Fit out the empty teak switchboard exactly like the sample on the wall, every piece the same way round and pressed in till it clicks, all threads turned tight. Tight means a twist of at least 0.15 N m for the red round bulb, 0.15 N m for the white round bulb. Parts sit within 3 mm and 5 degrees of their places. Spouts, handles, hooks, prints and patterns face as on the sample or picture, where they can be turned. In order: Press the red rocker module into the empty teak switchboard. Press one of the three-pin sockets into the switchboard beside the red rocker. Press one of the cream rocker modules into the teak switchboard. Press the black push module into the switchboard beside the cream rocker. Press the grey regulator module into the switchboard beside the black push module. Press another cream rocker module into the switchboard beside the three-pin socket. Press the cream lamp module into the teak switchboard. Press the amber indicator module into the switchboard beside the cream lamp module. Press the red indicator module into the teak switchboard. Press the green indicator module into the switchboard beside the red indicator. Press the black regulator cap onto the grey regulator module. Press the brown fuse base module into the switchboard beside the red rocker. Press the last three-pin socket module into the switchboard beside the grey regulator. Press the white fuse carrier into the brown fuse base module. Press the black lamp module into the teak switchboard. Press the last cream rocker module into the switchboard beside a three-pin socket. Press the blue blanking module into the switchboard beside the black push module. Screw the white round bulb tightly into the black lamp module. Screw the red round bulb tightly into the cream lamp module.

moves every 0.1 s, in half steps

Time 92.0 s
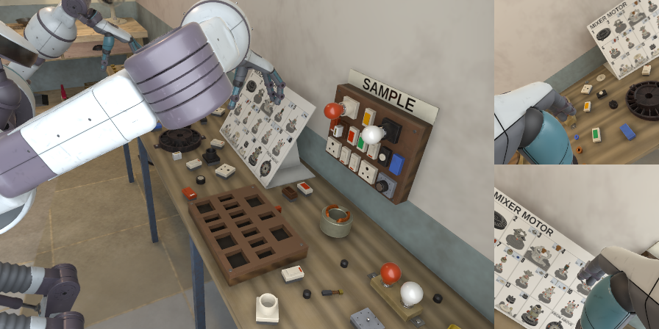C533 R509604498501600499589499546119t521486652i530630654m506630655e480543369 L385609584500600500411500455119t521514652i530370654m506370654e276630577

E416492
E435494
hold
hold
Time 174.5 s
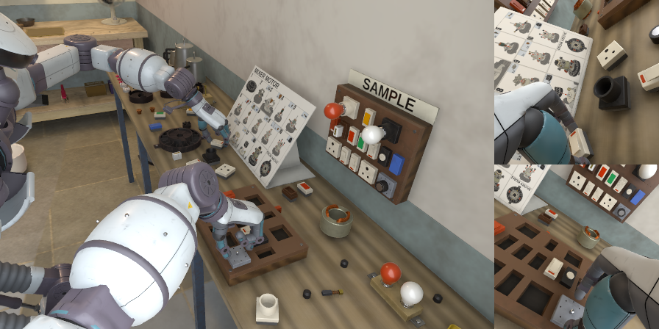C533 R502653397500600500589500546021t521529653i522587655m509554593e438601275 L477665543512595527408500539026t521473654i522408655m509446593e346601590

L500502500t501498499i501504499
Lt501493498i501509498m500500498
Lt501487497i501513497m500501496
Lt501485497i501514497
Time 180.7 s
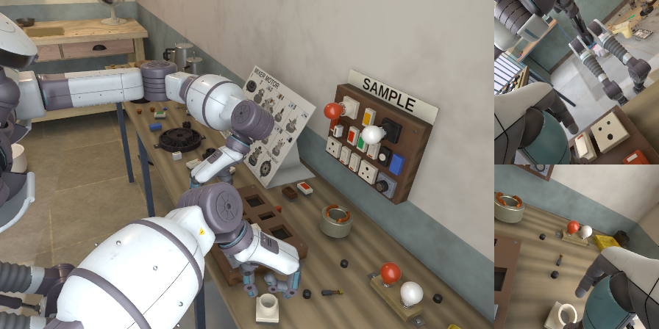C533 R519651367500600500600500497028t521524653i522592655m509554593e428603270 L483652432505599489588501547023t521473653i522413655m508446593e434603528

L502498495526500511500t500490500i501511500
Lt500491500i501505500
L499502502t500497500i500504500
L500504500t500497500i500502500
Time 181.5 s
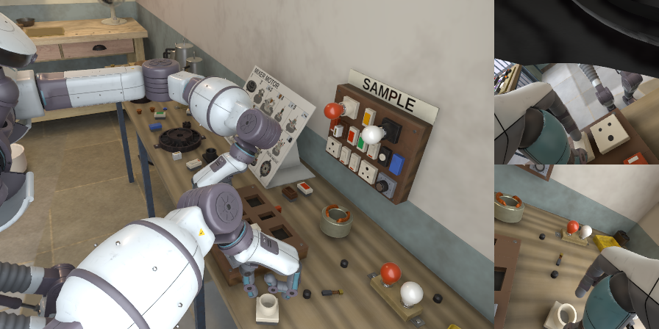C533 R519651366500600500600500497028t521524653i522592655m509554593e428603270 L483653431500600500588500547005t522461653i524426654m508445591e437600522

L499534502t500495499m500500498
L501540503i500502500m500500496
L501542503m500500496e499514502
hold
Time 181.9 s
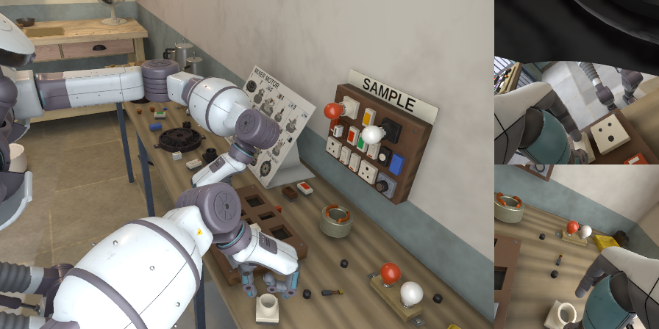C533 R518651366500600500600500497028t521524653i522592655m509554593e428603270 L483654431501600500588499547006t522463653i524428653m509445589e437600522

L503534503t500495500i500499501m500501500
L503520503t500499500i499495501m500500503
L503506503t500505500i499489501m500501504
L501494503t500509500i498485501m500500503
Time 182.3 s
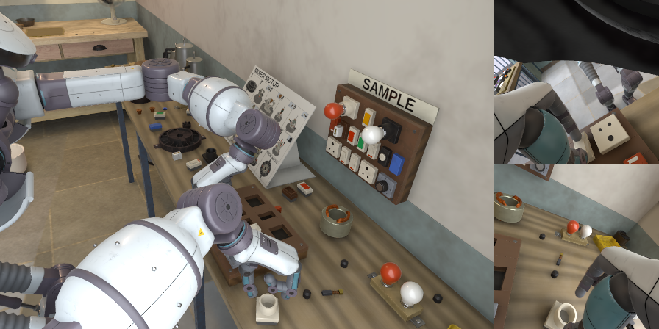C533 R519651366500600500600500497028t521524653i522592655m509554593e428603270 L483653431500600501588500547006t522462653i524426653m509446590e437600522

L499490502t500511500i498484501m500500503
Lt500506500i498489501
Lt500501500i500498500
Li500502500
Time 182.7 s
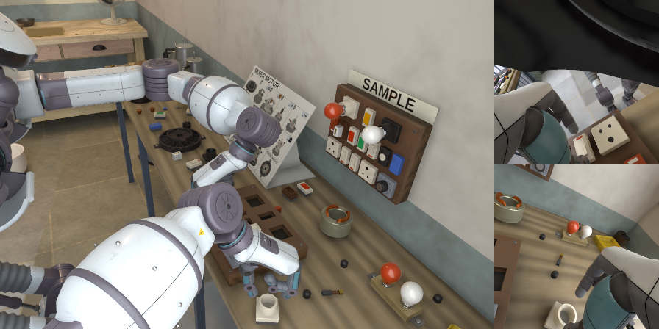C533 R519651367500600500600500497028t521524653i522592655m509554593e428603270 L483652432500600500588500547023t521472653i522410655m509446593e437600522

L500498500t500502500i499500500
R499506502 L500490504500498500500t500506500i499495500e498488505
R497512501 L497478512500494500500t500509500i499492500e493482515
R497522501 L493472534500486500500e480482539
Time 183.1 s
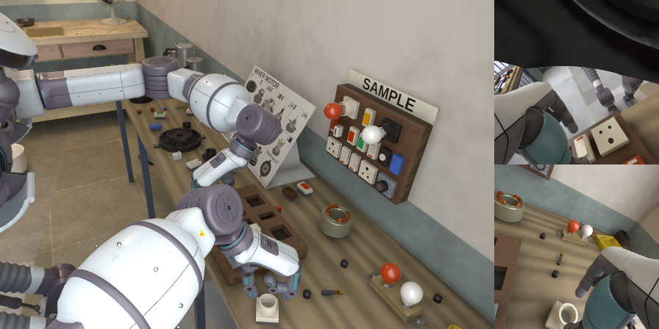C533 R519652367500600500600500497028t521524653i522592655m509554593e428603270 L483650433500600500588500548029t521476653i522407655m509446593e436598523

R499528502 L488472562500476500500e462488571
R498530504 L481482597498462499500e441494603
R498530504t500503500i500497500 L476494618497452501500e418500625
R499524502t500506500i500494500 L472500632497446501500e402502632
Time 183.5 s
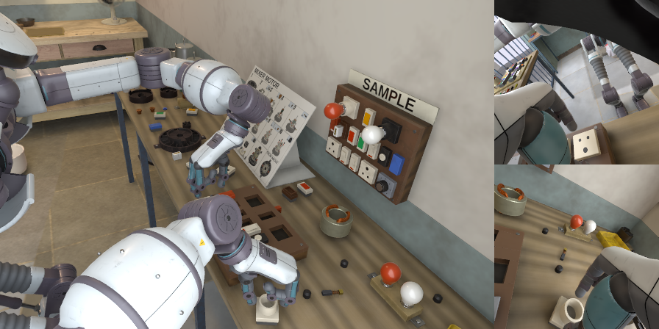C533 R519658367500600500600500497027t521525653i522591655m509554593e428603270 L479646449500600500574499568034t521480653i521404655m509446593e425596542

R500516500 L470502636499444502500e391504627
R501508498t500505500i501494500 L471502634500444500500e382502618
Rt500505500i501494500 L471500634500446500500e379500606
Rt501504499i501494499 L471498634500446500500e374500595
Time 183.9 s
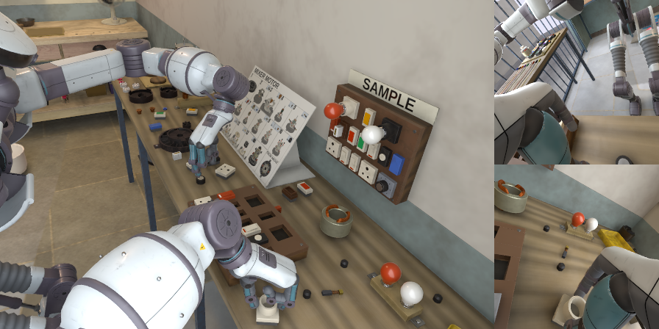C533 R519660367500600500600500497019t521530654i523585655m509554593e428603270 L473646477501600500542500591034t521480653i521404655m509446593e402596566

R500500500t501515496i502484496m500500497 L471500634499446502500e376500583
R500492500t502526492i504474491m500499496 L473500635500446500500e371500574
R500478500t503530491i505471490 L473500635500446500500e374498562
R499446502t503530491i505470490m500500496 L471500634500444500500e373500553
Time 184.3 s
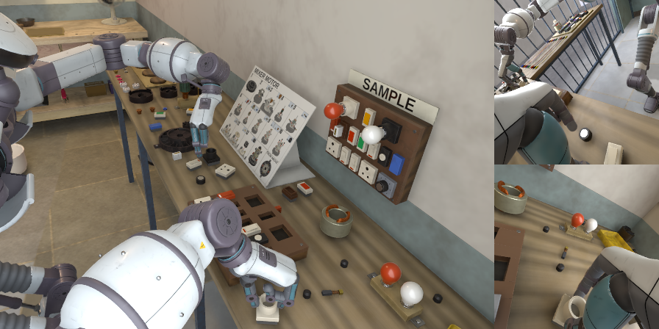C533 R519659367500600500600500497016t521532653i523583655m509554590e428603270 L468646504500600500505500600034t521480653i521404655m509446593e375596582

R499418508500498500500m500500496 L471500634500444500500e373494544
R498404530500494500500m500500496 L471500634500446500500e382498535
R497408556500490500500m500500496 L471498634500446500500e385498528
R495436590497486501500 L471502634500446500500e385502521
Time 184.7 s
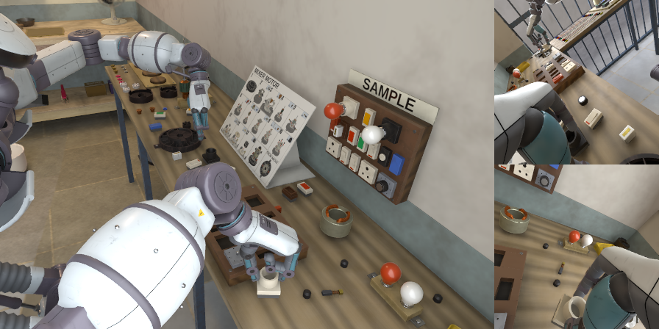C533 R518641372500600501600500500016t521532653i523583655m509554585e433601272 L462646531499600500466500594034t521480653i521404655m509446593e351596590

R494462618497480501500t504531490m500500496 L471500634501446498500e391498515
R490486636499476502500 L471502634503446499500e402500509
R490498640500476500500m500500497 L472502632502444501500e412500505
R489500642500476500500 L474498633500444500500e420504502
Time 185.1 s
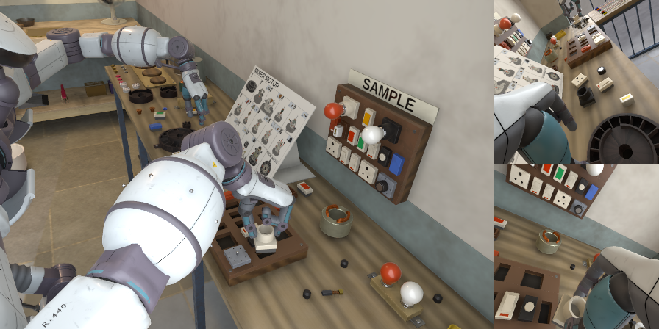C533 R516636398500600500599500515016t521532653i523583655m509554581e451595285 L456646558499600500433500574034t521480653i521404655m509446593e331596592

R489502642502476501500t504530491m500501498e591474586 L471498634501446498500e424502499
R489500642502476501500e585470590 L471500634503446499500e429502497
R490498640503476499500e580470597 L471500634503446499500e443500496
R489500637501476498500e574476601 L473504630503446499500e448504494
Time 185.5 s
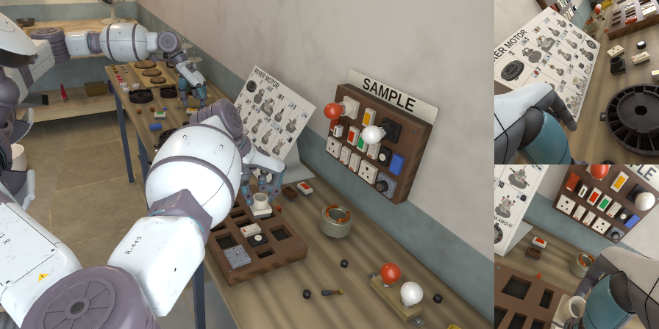C533 R514636427500600500595500532016t522532653i523583655m509555579e469589304 L450647586500600499410500543034t521480653i521404655m509446593e317596591

R490500631500478500500e565482599 L474506627503448499500e457500494
R491506608502482501500e551492582 L477526610503454499500
R495514581503486499500e535500559 L481544588502464501500
R498538545503492499500e519508530 L486548555502476501500
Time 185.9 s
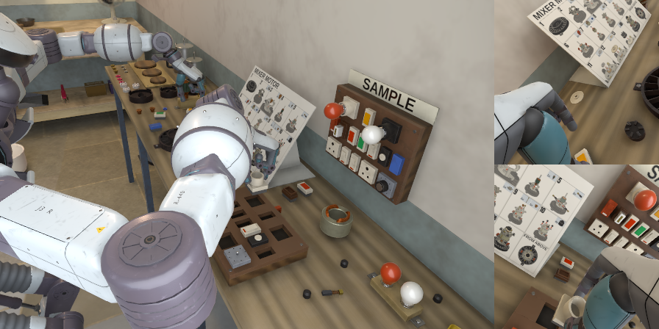C533 R512637450500600499590500544016t522532653i523583655m509555579e481587322 L445651609500600499401500511034t521480653i521404655m509446593e310597591

R498558519 L497532527503488499500
R499556502 L501516507503496499500
R501540498
R501516498
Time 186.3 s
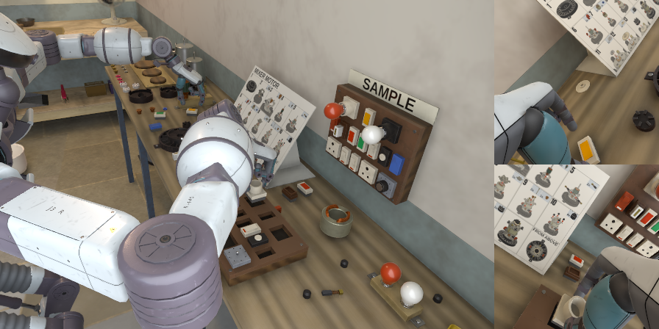C533 R512647452500600500589500545016t522532653i523583655m509555579e482590324 L445656612500600500400500506034t521480653i521404655m509446593e309598590

hold
hold
R500500500
hold
R502502501500498500500
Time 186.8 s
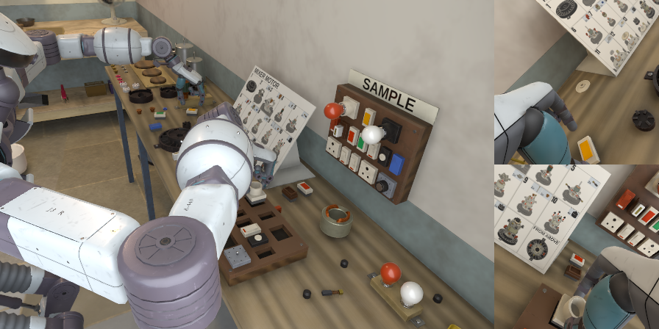C533 R512648452500600500589500545016t522532653i523583655m509555579e482591323 L445656612500600500400500506034t521480653i521404655m509446593e309598590

R502504501
R502508501
R500510500
R500512500
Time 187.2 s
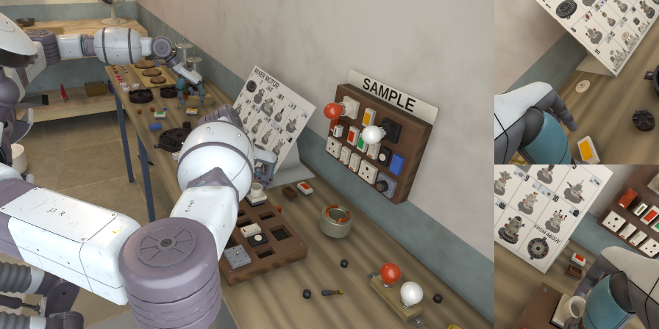C533 R512650452500600500589500546016t522532653i523583655m509555579e482592323 L445656612500600500400500506034t521480653i521404655m509446593e309598590

R500514500
R500516500
R500516500
R501522498 L500502500
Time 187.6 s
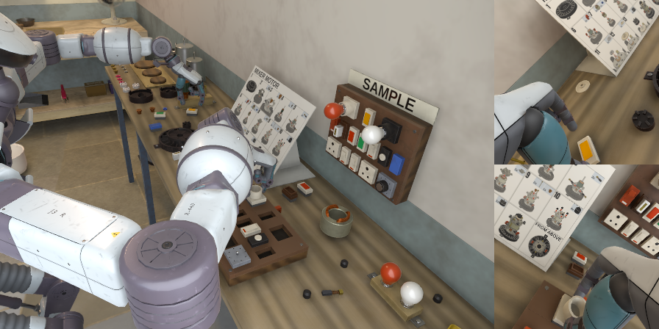C533 R512652452500600500589500546016t522532653i523583655m509555579e482593323 L444656612500600500400500506034t521480653i521404655m509446593e309598590

R501528498
R501532498
R502540501e502508501
R503538499
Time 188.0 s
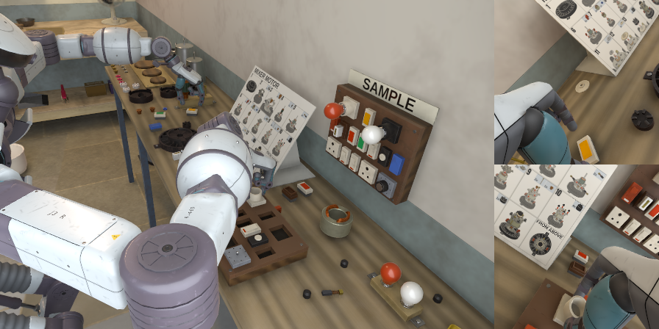C533 R512654452501600501589499546016t522532653i523583655m509555579e482594323 L444656612500600500400500506034t521480653i521404655m509446593e309598590

R503542499
R501542498
R501540498
R501528498
